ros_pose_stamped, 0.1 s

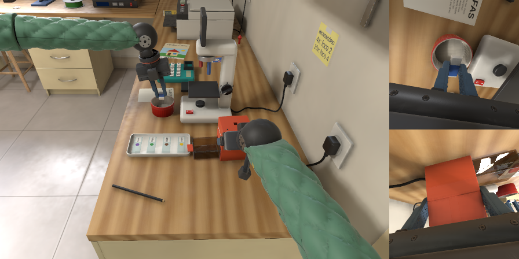R 955 -1 74, 48 55 -68, -76 65 0, 90. L 961 347 85, 14 -13 -98, 74 -64 20, 19. Camera 451 -296 583, 57 52 -64, 69 -72 2
right_pose: {position: {x: 0.9545, y: -0.0013, z: 0.0739}, orientation: {x: -0.382, y: 0.834, z: 0.167, w: 0.362}}
right_gripper: {position: 0.0899}
left_pose: {position: {x: 0.9610, y: 0.3470, z: 0.0854}, orientation: {x: 0.905, y: 0.415, z: 0.038, w: 0.091}}
left_gripper: {position: 0.0187}

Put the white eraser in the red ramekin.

right_pose: {position: {x: 0.9545, y: -0.0012, z: 0.0742}, orientation: {x: -0.382, y: 0.834, z: 0.167, w: 0.361}}
right_gripper: {position: 0.0800}
left_pose: {position: {x: 0.9622, y: 0.3530, z: 0.0825}, orientation: {x: 0.905, y: 0.415, z: 0.039, w: 0.089}}
left_gripper: {position: 0.0000}
